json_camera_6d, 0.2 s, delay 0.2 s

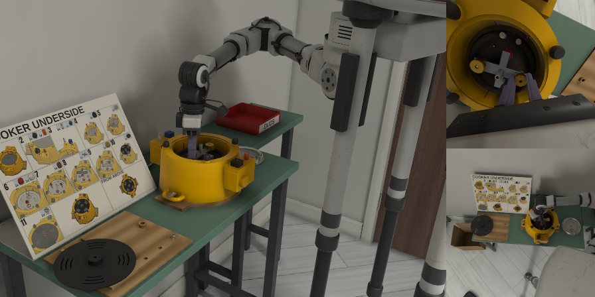R -87 10 1350, -4 91 41, -1 41 -91, 23. Base. Camera 1447, 4 -91 -41
{"arm": {"position": [-0.087, 0.010, 1.350], "rotation": [0.999, 0.040, 0.007, -0.010, 0.406, -0.914], "gripper": 0.023}, "base": [0.000, 0.000, 0.000]}

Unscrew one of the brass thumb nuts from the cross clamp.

{"arm": {"position": [-0.088, 0.010, 1.350], "rotation": [0.854, -0.181, 0.488, 0.519, 0.366, -0.772], "gripper": 0.038}, "base": [0.000, 0.000, 0.000]}
